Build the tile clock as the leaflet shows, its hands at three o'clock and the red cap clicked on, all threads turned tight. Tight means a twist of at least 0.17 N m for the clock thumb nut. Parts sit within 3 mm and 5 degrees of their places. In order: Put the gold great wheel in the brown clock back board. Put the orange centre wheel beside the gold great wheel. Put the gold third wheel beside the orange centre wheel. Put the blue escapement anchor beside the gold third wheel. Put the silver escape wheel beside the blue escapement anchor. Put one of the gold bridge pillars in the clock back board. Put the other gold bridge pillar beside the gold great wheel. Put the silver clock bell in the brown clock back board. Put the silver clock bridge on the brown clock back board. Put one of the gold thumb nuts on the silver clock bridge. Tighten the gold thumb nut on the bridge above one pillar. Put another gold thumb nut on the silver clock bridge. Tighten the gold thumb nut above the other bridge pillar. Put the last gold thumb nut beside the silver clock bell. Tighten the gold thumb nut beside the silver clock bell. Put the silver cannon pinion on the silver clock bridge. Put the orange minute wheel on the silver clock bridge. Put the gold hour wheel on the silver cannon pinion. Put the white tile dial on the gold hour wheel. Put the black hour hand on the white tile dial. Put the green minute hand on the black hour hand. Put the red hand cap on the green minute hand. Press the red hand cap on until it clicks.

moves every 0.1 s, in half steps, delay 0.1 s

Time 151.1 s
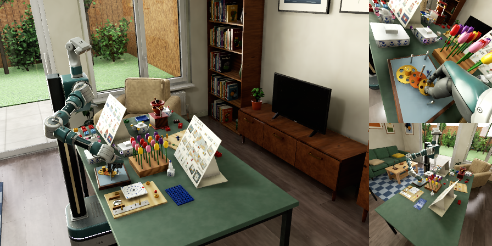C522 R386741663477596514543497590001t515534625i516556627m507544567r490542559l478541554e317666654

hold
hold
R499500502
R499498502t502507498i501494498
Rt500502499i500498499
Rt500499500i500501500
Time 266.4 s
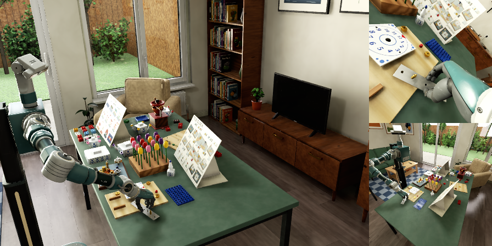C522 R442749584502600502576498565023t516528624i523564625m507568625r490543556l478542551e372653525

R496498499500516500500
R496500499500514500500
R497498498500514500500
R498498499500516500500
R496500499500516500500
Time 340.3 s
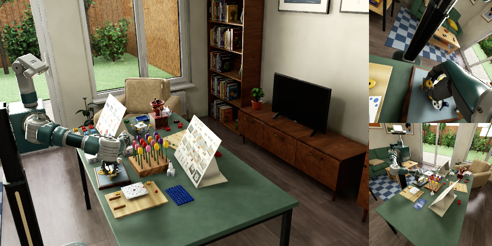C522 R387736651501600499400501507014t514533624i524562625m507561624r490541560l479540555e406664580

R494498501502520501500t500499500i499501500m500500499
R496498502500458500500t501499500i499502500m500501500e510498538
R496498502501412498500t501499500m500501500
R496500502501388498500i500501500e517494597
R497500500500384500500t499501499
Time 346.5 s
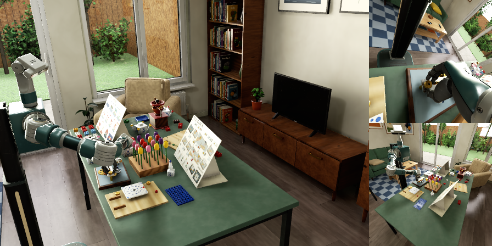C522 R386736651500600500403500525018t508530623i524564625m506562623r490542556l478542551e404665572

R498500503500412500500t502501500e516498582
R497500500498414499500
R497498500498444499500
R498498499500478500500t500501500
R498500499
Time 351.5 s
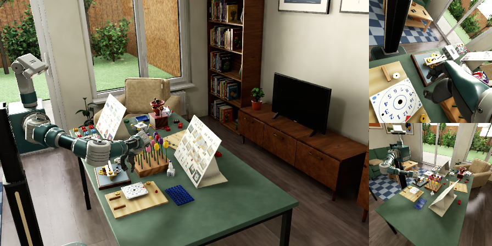C522 R418724638500600500417500555030t515524624i524569625m506569625r490540566l478539560e401657559

R598508534500524497500e521512561
R589516537500522497500e519516567
R564536530501516498500e512522560
R540550520501512498500
R516546509
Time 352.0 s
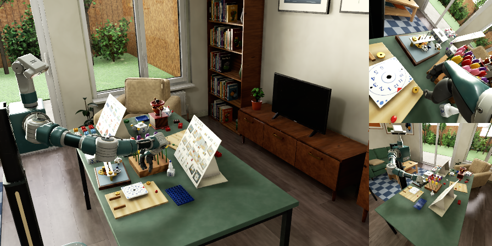C522 R440729645499600501429499570030t515524624i524569625m506569625r490540566l478539560e406660574

R502530504498502499500
R497514500
hold
R497500500
hold
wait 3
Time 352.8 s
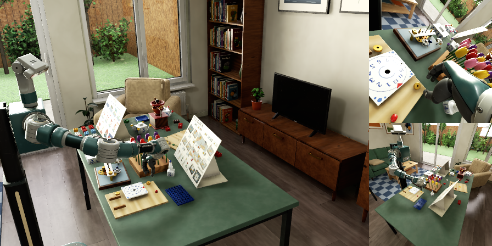C522 R442735646500600500430500571030t515524624i524569625m506569625r490540566l478539560e406664578

hold
R496506499
R495516497
R493532493
R491544492
R488544489
R490536490
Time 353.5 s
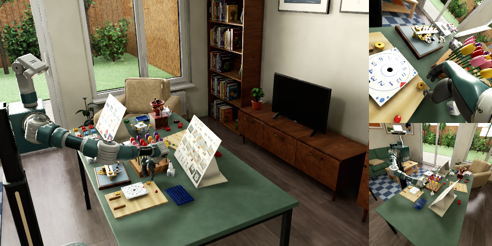C522 R441742645500600500430500571030t515524624i524569625m506569625r490540566l478539560e405667578

R490524493
R494516498
hold
R497502500
hold
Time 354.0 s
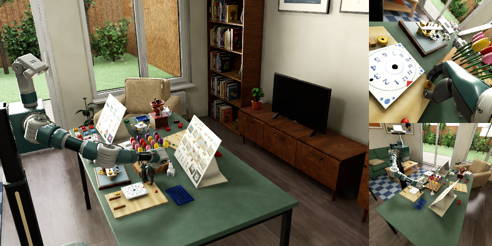C522 R440748643500600500430500571030t515524624i524569625m506569625r490540566l478539560e404671578

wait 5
Rt500502500i500498500m500498500
Rt500504500i500495500m500495500
Rt500504500
Rt500504500i500495500m500495500
Rt500503500i500495500m500495500
Rt500503500i500495500m500495500
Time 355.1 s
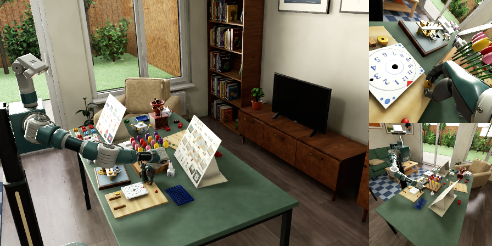C522 R440748643500600500430500571020t515528624i524564625m506564625r490540566l478539560e404671578

Rt500499500i500497500m500495500
Rt500501500i499499500m500499500
Rt501507499i499498499m500499499r500500499l501500499
Rt501512497i499496498m500498498r500500497l501500497
Rt501509498i499497499
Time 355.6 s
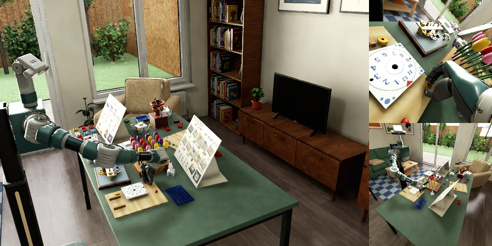C522 R440748643500600500430500571017t515529624i524561626m506560626r490540566l478539559e404671578

Ri499495499m500496499r500500497l501500497
R496498499i499494499r500500497
Rt500508498m500495498l500500498
Rr500500497l500500498
R497496500t501509498l500500498
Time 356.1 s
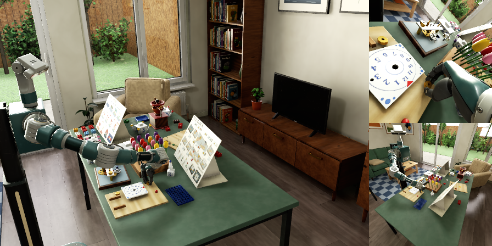C522 R440748643500600500430500571015t515530624i524561626m506560625r491540561l479540555e404671578

R497488500r499501497l500501498e505490503
R499472502l500501498
R498446503
R497422500
R497400500t501510497r500501499l500501499
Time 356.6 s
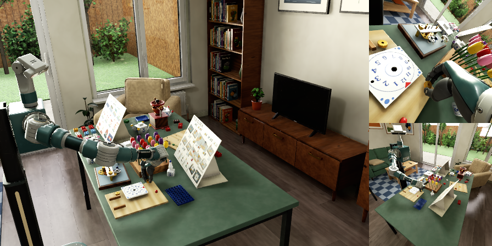C522 R440742643500600500430500571015t515530624i524560626m506560625r490541557l479541552e404667576

R494388501e502446472
R481384506500506500500
R463392511500512500500i499494498r500501499
R435410516500520500500t501511497m500495498
R412434522500528500500r500501499
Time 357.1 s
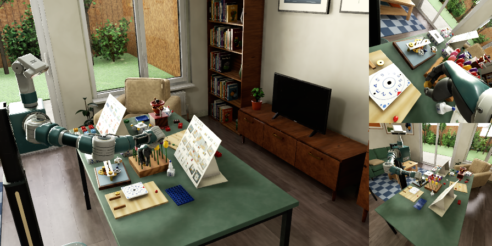C522 R436715644500600500433500574015t515530624i524560626m506560625r490542556l478542551e404655567

R392462525502534501500i499494498e477476442
R386482530500536503500
R386492538500538503500
R390496546502540501500
R395498556502540501500
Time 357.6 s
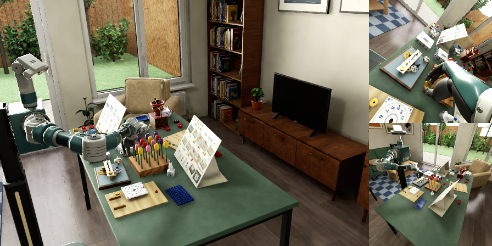C522 R411706651501600500457501590014t515530624i524560626m506560625r490543556l478542551e399649554

R401498565500540503500e517482531
R407498577500538503500
R415500584499538502500
R421510589499538502500
R428522589500538500500
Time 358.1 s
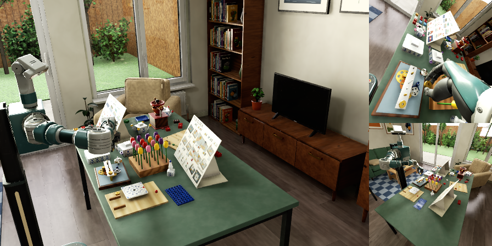C522 R387706668500600500491500600014t515530624i524560626m506560625r490543556l478542551e404645565

R440548580502534501500
R450570565502528501500
R467584540500518500500
R481580521501510498500
R493562507
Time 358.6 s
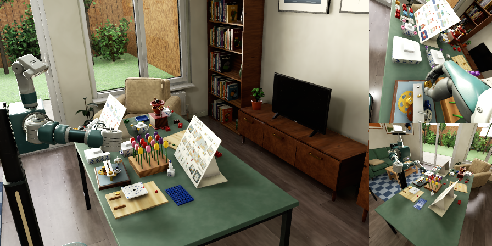C522 R373720687500600500517500599014t515530624i524560626m506560625r490543556l478542551e408660591

R496540502
R499518502500500500500t502512497
hold
hold
hold
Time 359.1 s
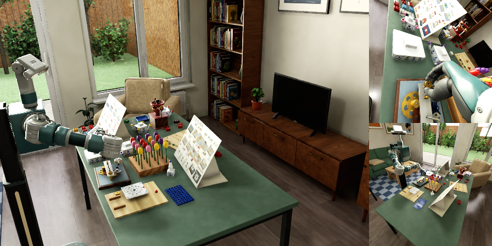C522 R373729688500600500519500598014t515531624i524560626m506560625r490543556l478542551e407667592

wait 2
R500506500e499496502
R503514500
R503518500
R501518498
R498510499
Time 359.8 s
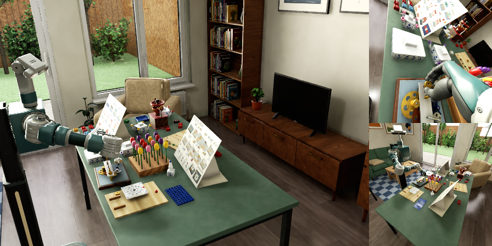C522 R373732688500600500518500598014t515531624i524560626m506560625r490543556l478542551e407667591

R497504500
hold
hold
R497502500
R497506500
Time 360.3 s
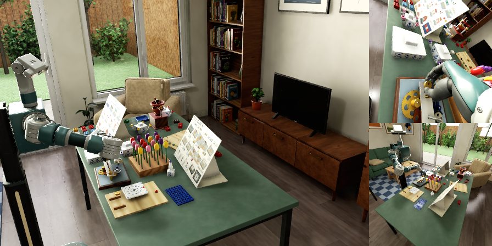C522 R373733688500600500519500598014t515531624i524560626m506560625r490543556l478542551e406668591

R497506500
hold
hold
hold
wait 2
R497500500498546499500t503513496i498491497m500494498
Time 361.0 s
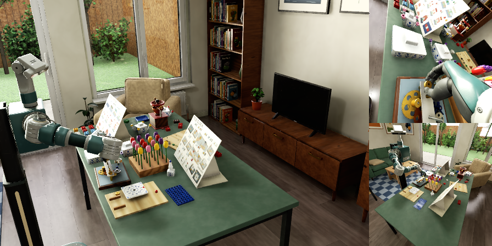C522 R374734688500600500518500598014t515531624i524561626m506560625r490543556l478542551e406669591

R497500500497592500500e477568540
R497500500500616500500
R499500502498618499500e460574582
R499500502498618499500
R499500502498616499500e444562590
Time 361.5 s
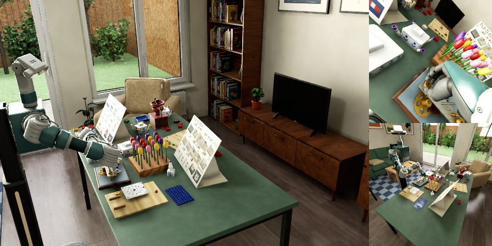C522 R373734687499600500585500553014t515531624i524560626m506559625r490543556l478542551e400684602

R497500500498600499500e473506591
R497500500497580500500e510432595
R500500500497570500500i498492497e520400590
R500500500498554499500t501506499i499496499m500498499e510422566
R500500500498526499500t501500500i500501500m500501500e505452535
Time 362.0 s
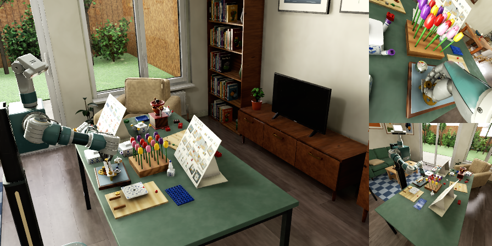C522 R373734687500600501598500478014t515530624i524560625m506559625r490543556l478542551e396680625

R500500500497476500500t501499500m500501500e517448507
R500500500499426502500t501499500i500502500m500502500e532434478
R500500500500396500500t500498500i500502500m500502500
R498500499501386498500t500498500i500503500m500503500
R498498499503384500500m500502500
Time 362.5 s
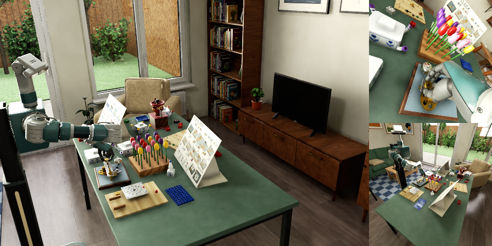C522 R374734688500600500597500525020t516527624i524562625m506562625r490543556l478542551e402665625

R496498499502382501500i500503500m500503500r500499502l500499501e532436415
R496498499502382501500t500501500r500498506l501498503e524428424
R497498500502384501500i499499500m500499500r500497506l501498505
R499496502503414500500t500506500i499495500m500495500r500499508l501499507
R499496502503460500500i500495500e503468485
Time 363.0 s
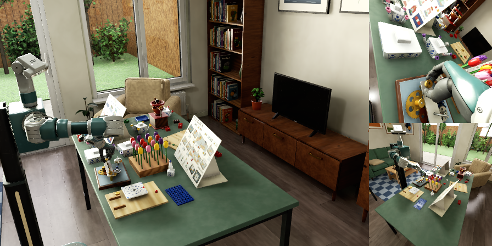C522 R374734688500600499529501596022t516527624i524565626m506564625r490540562l479539555e409648606

R496498502500518500500t500501500i500498500m500499500l500500503
R497500500499572502500t500504499i499497499m500498499r499500500e495550521
R497502500499606502500t501510497i499495498m500496498r500500497l500500498
R500500500498616499500t501513496i499493497m500494497e478578567
R499500502498618499500r500500497l501500497e471572577
